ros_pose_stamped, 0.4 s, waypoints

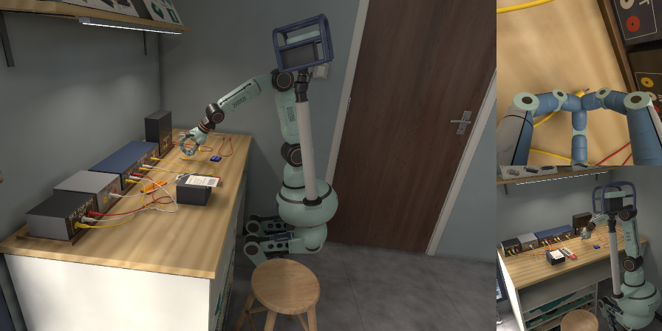R 528 106 43, 55 4 -83, 47 -84 28, 1, tips 0 -5 133, 8 5 133, -10 6 133. Base. Camera 155 1435 569, 4 -92 -39, -99 -7 7
pose: {position: {x: 0.5277, y: 0.1061, z: 0.0434}, orientation: {x: 0.916, y: 0.278, z: 0.282, w: 0.066}}
gripper: {position: 0.0013}
thumb: {thumb_x: 0.0000, thumb_y: -0.0052, thumb_z: 0.1330}
index: {index_x: 0.0082, index_y: 0.0052, index_z: 0.1331}
middle: {middle_x: -0.0096, middle_y: 0.0056, middle_z: 0.1328}
base: {forward: 0.0000, left: 0.0000, turn_left: 0.000}

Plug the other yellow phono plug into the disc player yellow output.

pose: {position: {x: 0.5250, y: 0.1036, z: 0.0422}, orientation: {x: 0.916, y: 0.278, z: 0.282, w: 0.066}}
gripper: {position: 0.0318}
thumb: {thumb_x: 0.0000, thumb_y: -0.0244, thumb_z: 0.1332}
index: {index_x: 0.0208, index_y: 0.0119, index_z: 0.1325}
middle: {middle_x: -0.0209, middle_y: 0.0122, middle_z: 0.1321}
base: {forward: -0.0005, left: -0.0002, turn_left: 0.000}
